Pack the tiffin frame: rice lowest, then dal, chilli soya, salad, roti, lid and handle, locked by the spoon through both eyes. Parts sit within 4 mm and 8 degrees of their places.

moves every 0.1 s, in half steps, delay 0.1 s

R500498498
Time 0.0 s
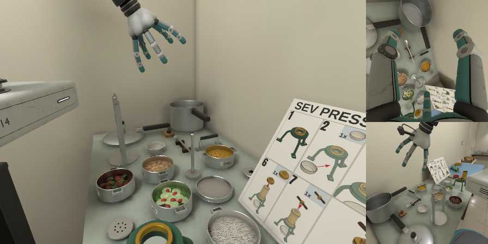C519 R481497432549582531566489425158t500410647i585472647m553573647r447573647l415472647e400400336

B497496500
B489487500
B479477500
B472469501
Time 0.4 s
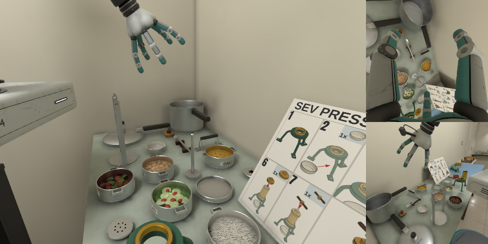C519 R477498427548582531566489425158t500410647i585472647m553573647r447573647l415472647e396400331

B472468501
B477474501
B487486500
hold
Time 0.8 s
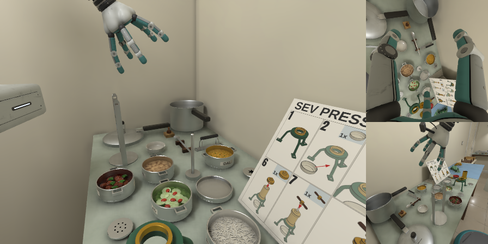C519 R466497414549581531566489425158t500410647i585472647m553573647r447573647l415472647e387400320

hold
hold
hold
hold
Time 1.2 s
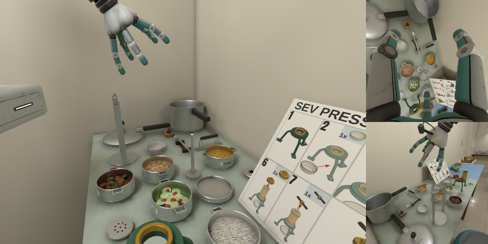C519 R468498417549582531566489425158t500410647i585472647m553573647r447573647l415472647e387400320

hold
hold
hold
R506504490498500500500t500502500i498501500m499499500r501499500l502501500
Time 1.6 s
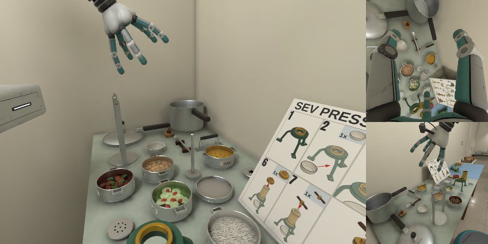C519 R467497416549582531566489425158t500410647i585472647m553573647r447573647l415472647e387400320

R517510477494498500500t500505500i495502500m497496500r503496500l505502500
R532522460488494499500t500508500i492503500m495493500r505493500l508503500
R545532444482488497500t500510500i491503500m494492500r506492500l509503500
R553540432480482493500t500509500i495501500m495492500r505493500l505501500
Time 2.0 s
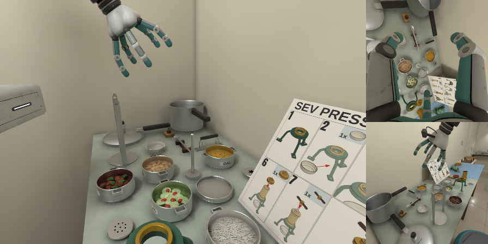C519 R473502408548584526569483430146t500419647i577475647m547565647r453565647l423475647e389400322

R560544425482476491500t500503502i493502502m496494502r504494502l507502502
R560546421485470487500t500495500i500500499m500501500r500501500l500500499
R556546419487466481500t500497499i498501499m499499499r501499499l502501499
R554546417487462475500t500502499
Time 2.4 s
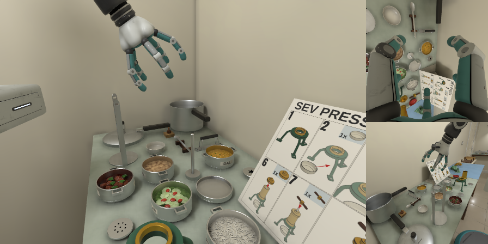C519 R486512392550582527580468449139t500419647i573476647m545562647r455562647l427476647e392400323

R552544418483462473500t500506499
R548542422479464475500t500511501i487504501m493491501r507490501l513504501
R544536428473466479500t500501500i499500500m500501500r499500500l501500500
R544534428469468480500t500499500i502499500m502502500r498502500l498499500
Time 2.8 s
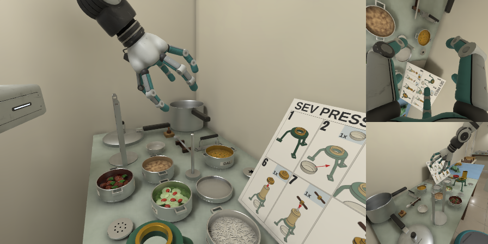C519 R497522376556577530583448478124t500428647i566479647m541556647r459556647l434479647e398401325

R542534428467470480500
R542536428465470482500
R542542424459468486500
R540544428454466496500
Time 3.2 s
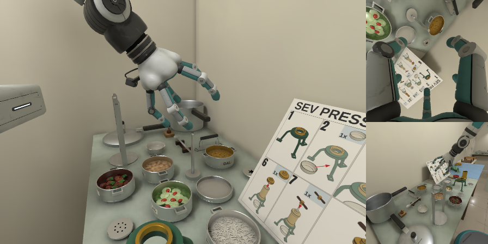C519 R505531361558578523577438513133t500425647i571477647m544560647r456560647l429477647e409403326

R535542434456466504500
R529538443461472510500
R518524459473482511500
R511512475486488509500
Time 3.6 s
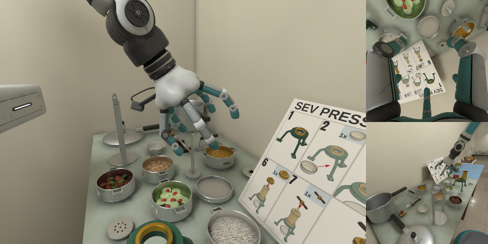C519 R511540350550586512574450545133t500425647i571477647m544560647r456560647l429477647e419406327

R507510478490490510500
R509510478490490510500
R509514480488488509500
R511518477485486513500
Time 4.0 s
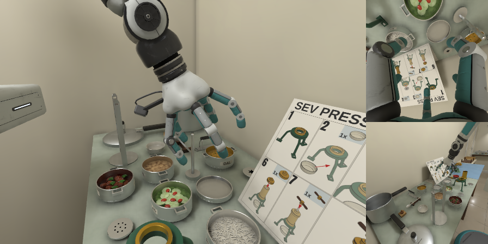C519 R513543346543590508574460554133t500425647i571477647m544560647r456560647l429477647e423408327

R516532465481480523500
R522544453476474533500
R525554447478470539500
R527558445484470543500
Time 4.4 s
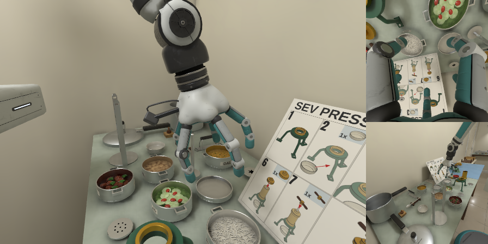C519 R517553337521598499568486572133t500425647i571477647m544560647r456560647l429477647e437416326

R525564445490472542500
R523564445494476536500
R518556449499482526500
R514544459501488514500
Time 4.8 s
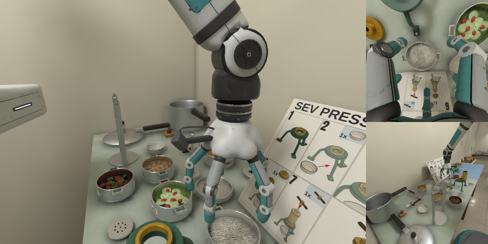C519 R522567325494600497555506583133t500425647i571477647m544560647r456560647l429477647e454431323

R507528472
R503516484
hold
R500500498
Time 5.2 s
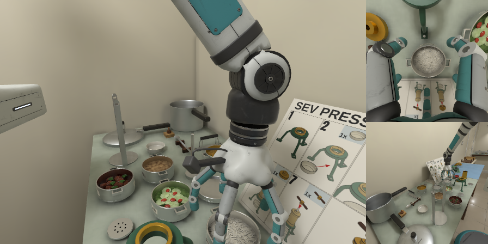C519 R523571321492600497553507585133t500425647i571477647m544560647r456560647l429477647e457435321

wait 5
R496496498
hold
hold
hold
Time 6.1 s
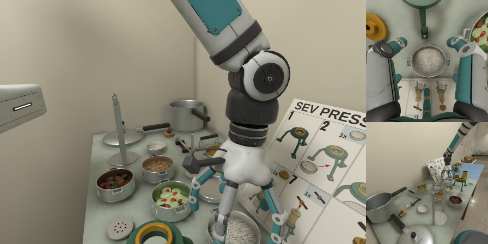C519 R523571321492600497553507585133t500425647i571477647m544560647r456560647l429477647e457435321

R498506500t500504500i499501500m499499500r501499500l501501500
R498518500t500507500i495502500m497496500r503496500l505502500
R500536502t500510500i492503500m495493500r505493500l508503500
R500548504t500509500i490503500m494492500r506492500l510503500
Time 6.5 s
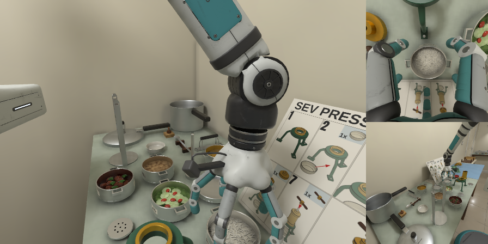C519 R523575322492600497553507585122t500432647i566479647m541556647r459557647l434479647e459438321

R498550504500498500500i490503500m493491500r507491500l510503500
R498544500t500504500i489503500m493491500r507491500l511503500
R496532498t500504500i490503500m494491500r506491500l510503500
R498518498t500505500i500500499m498496500r503496500l504501500
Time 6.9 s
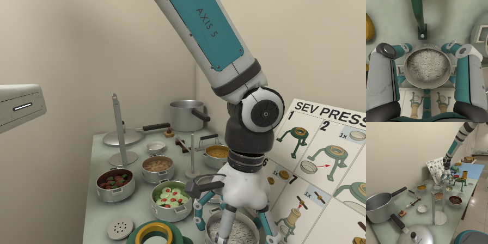C519 R523585322492600497552507585101t500439647i556482647m534547647r466547647l445482647e463444321

Rt500507500i502500500m501501500r500501500l499500500
Rt500499499i494502499m496495499r504495499l506502499
Rt500506499i482506498m488485497r511485497l518506497
Rt500515498i472509495m481475494r517475494l528509494
Rt500518498i471511494m481475493r518475493l529511493
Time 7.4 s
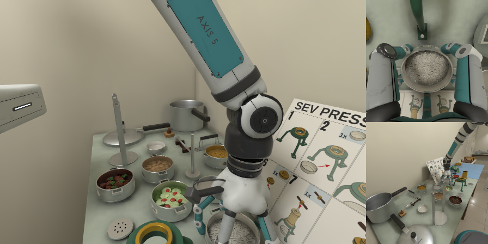C519 R523586322492600497552507585097t500441646i555481646m533544646r467544646l446481646e463445322

Rm482477493
R498496498l529512493
R498486498
R498470500
R498442502
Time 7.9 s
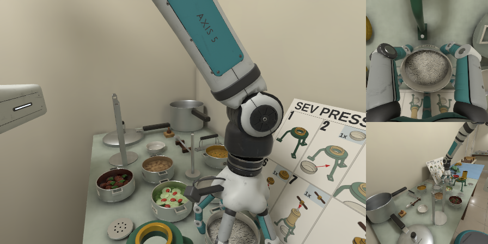C519 R523583322492600497552507585096t500441647i554482646m532544646r467544646l446481646e462443321

R496418508
R493404524
R486406543i473510494r517477493l528512493
R481418563
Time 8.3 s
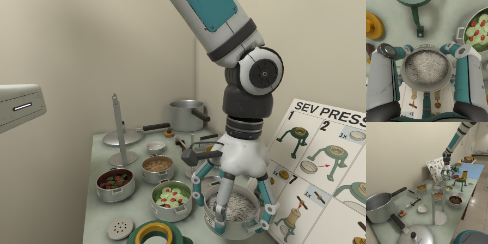C519 R522565328492600497552507585096t500441647i554482646m532544646r467544646l446481646e453431324

R474432579
R468442587
R462446588
R460448586
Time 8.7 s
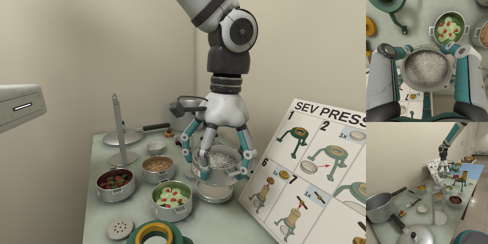C519 R516552346492600496552507585096t500441647i554482646m532544646r467544646l446481646e444423331

R456448584
R452448582
R446448579m482478493r516476493l528513493
R444446577
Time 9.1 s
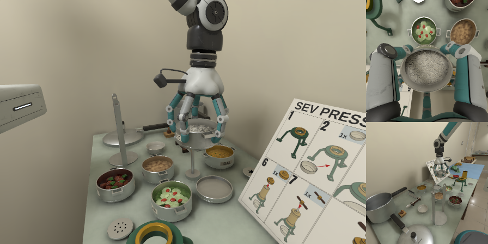C519 R506541365492600496552507585096t500442647i554482646m532544646r467544646l446481646e435417337

R440446573
R436448571
R433450569
R431452569
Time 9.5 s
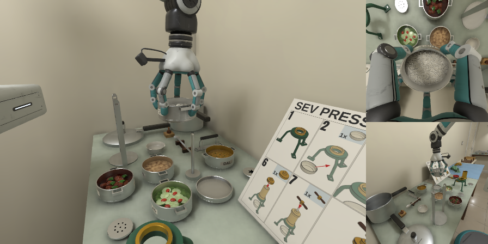C519 R492531381492600496552507585096t500442647i554482646m532545646r467544646l446481646e424411340

R427454567
R423460564
R419466562
R413472560l527514493
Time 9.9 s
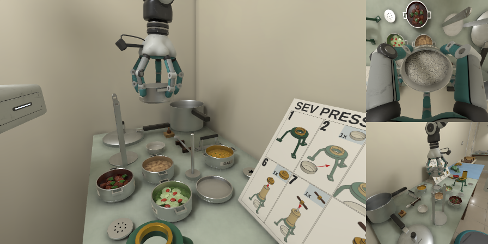C519 R476522396492600496552507585096t500442647i554482646m532545646r467544646l446481646e414407342

R411478558
R409484556
R407488552
R414492544
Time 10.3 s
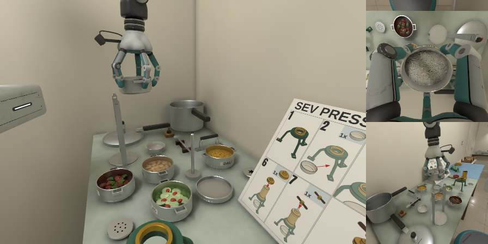C519 R457519409492600496552507585096t500442647i554482646m532545646r467544646l446482646e406405343

R426496536
R445506525
R465512514
R484510505
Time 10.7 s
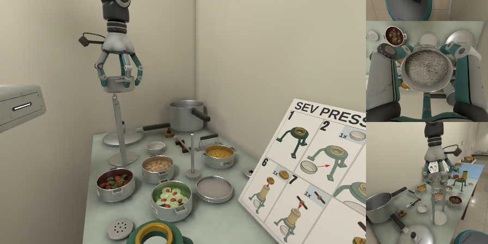C519 R444521416492600496552507585096t500442647i554482646m532545646r467544646l446482646e402405344

R496504500
R500500498
hold
hold
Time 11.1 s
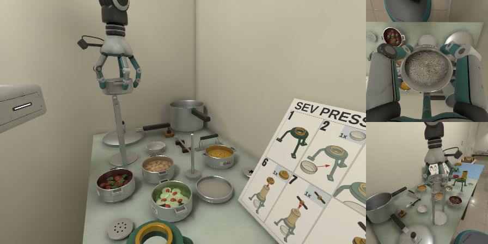C519 R444522416492600497552507585096t500442647i554482646m532545646r467544646l446482646e403405344

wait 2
R492502496498500500500
R486508495496500498500
R482522495496500496500
R482534495496500496500
R490540498t500516498m483478494l527515494
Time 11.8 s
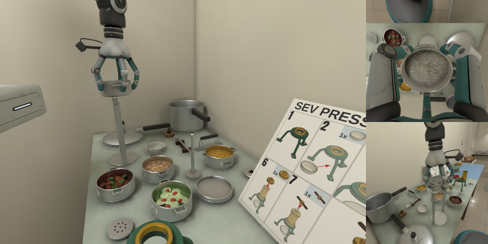C519 R441525415494600494552508585096t500442647i554482646m532545646r467544646l446482646e402406346

R496536498
R498526496
R498516496
R500508496
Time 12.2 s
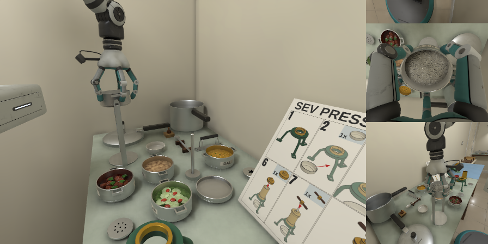C519 R441533415494600493552509585096t500442647i554482646m532544646r467544646l446482646e404407350

R502504496
R500504496
R498510496502500502500
R498520498506500502500
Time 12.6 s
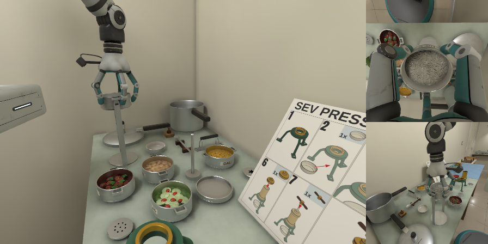C519 R441535415494600494552509585096t500442647i554482646m532544646r467544646l446482646e405408350

R500534498506500502500i474510495r515475494l528515493
R500556498504500502500
R498576498
R498588498r516475493l527514494
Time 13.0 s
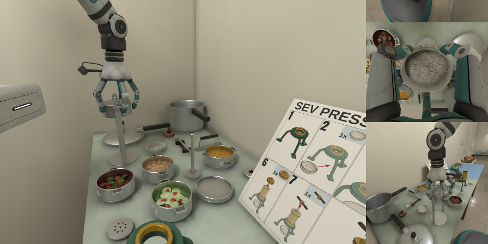C519 R441545415492600497552507585096t500442647i554482646m532545646r467544647l446482646e409412356

R498594498
R500596498
R500594498i475510495l528515493
R498586496
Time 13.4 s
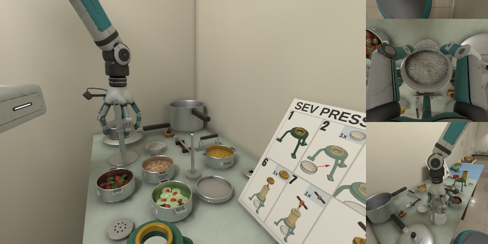C519 R441566415492600497552507585096t500442647i554482646m532545646r467544647l446482646e416422368

R498576496
R498558498
R498540498
R498524498
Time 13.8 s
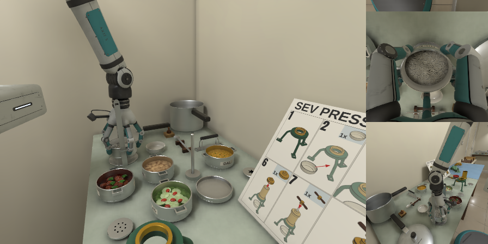C519 R441582415492600497552507585096t500442647i554482646m532545646r467544647l446482646e421430376

R498514498
hold
hold
hold
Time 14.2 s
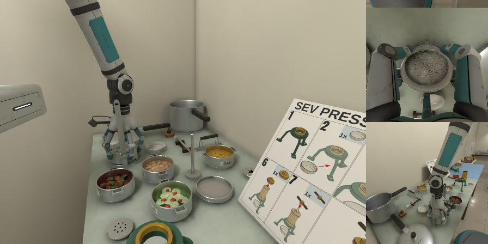C519 R441585415492600497552507585098t500441647i555482647m533545647r466545647l445482647e421432377

Rt500511499i481507497m487483496r512481496l521510496
Rt500504500i493502500m495494500r504493500l507504500
Rt500499500i501500500m500501500r500501500l499500500
hold
Rt500499500m500500499r500500499
Ri501500500m501500500r499500500l499500500
R500496498t500497500i502499500m501502500r498502500l498499500
R500494498t500494500i506498500m505507500r495507500l493498500
R498486498t500491500i509497500m506509500r494509500l491498500
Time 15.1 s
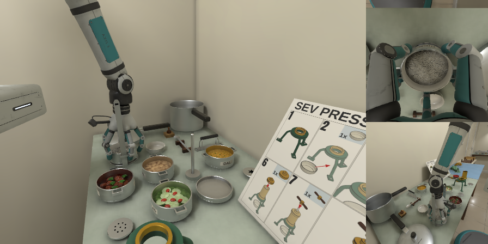C519 R441584415492600497552507585107t500437647i559481647m535549647r464549647l442480647e421431376

R498472498t500490500i510497500m507509500r494510500l490497500
R498444498t500490500i510497500m506508500r494509500l490497500
R498418498t500495500
R498400498r498503500
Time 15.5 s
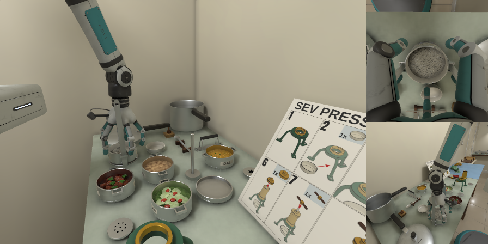C519 R441573415492600497552507585132t500425647i570477647m543559647r456560647l430477647e418424370

R498392498
R498390498m501501500
R500388498
R500388500
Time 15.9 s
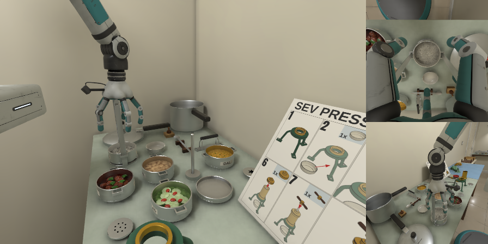C519 R441550415492600497552506585134t500425647i571477647m544560647r456561647l429477647e410412357

R500388500
R502392498
R510400496502500498500
R534424494510498494500
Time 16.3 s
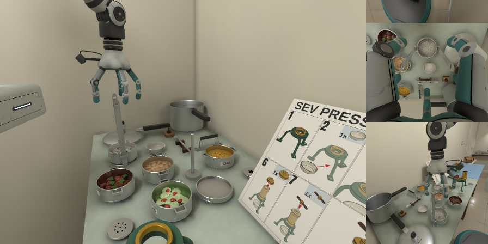C519 R442527415493600498552505585134t500425647i571477647m544561647r456561647l429477647e402405345

R557452489519496487500
R575486486529494477500
R581510486536492468500
R577520486536492460500
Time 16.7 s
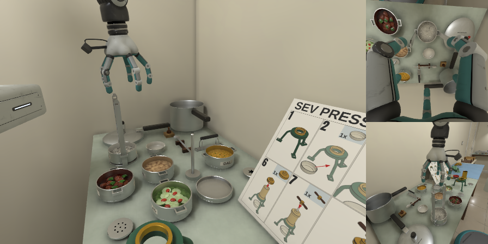C519 R457522413508598518547481586134t500425647i571477647m544561647r456561647l429477647e400403336

R571522485534490456500
R571524487530486451500
R575526488524486451500
R577528488512484457500
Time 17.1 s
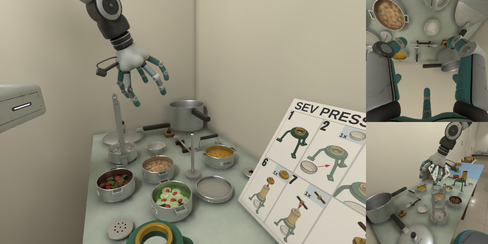C519 R474527411537584540527449582134t500425647i571477647m544561647r456561647l429477647e401402334

R581528486500482462500
R591532484490480465500
R599540483479478471500
R595550485473476483500
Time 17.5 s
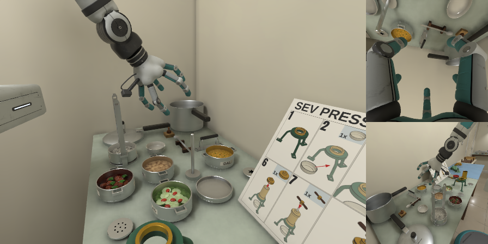C519 R493534409550576541502451587134t500425647i571477647m544561647r456561647l429477647e413407341

R585554488468476496500
R577554488466476508500
R567552489467476518500
R559552491471476527500
